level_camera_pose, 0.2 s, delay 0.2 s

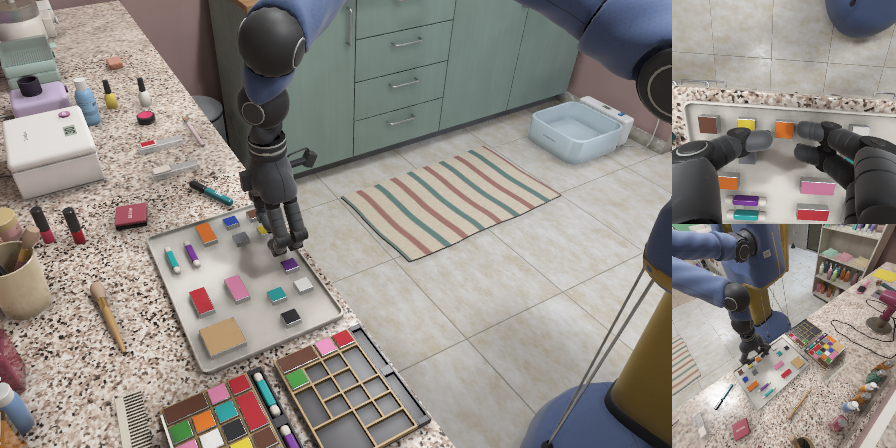R -108 633 730, 0 100 0, 48 1 -87, 26, tips 0 -25 158, 15 23 160, -15 23 160. Base. Camera 667, 0 64 77, 100 0 0
R473658433500600500548501413026t500500500i500500500m500500500 B500500500

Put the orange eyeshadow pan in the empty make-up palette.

R473662433500600500548500412026t500499500
